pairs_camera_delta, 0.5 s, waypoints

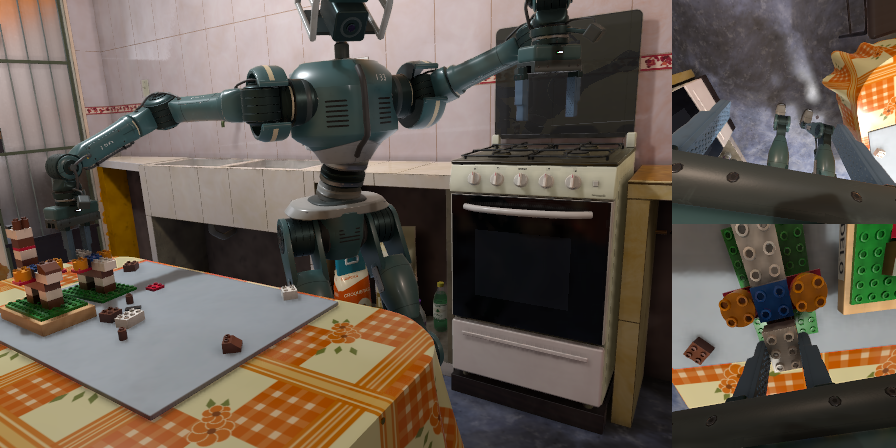R -621 70 1205, 6 97 23, -49 23 -84, 30. L 403 -213 948, 6 97 23, -93 14 -35, 110. Base. Camera 411, -6 -97 -23

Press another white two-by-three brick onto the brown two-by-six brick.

R: position x=+7 y=+6 z=-4 grip=-30 | L: position x=+0 y=+0 z=+0
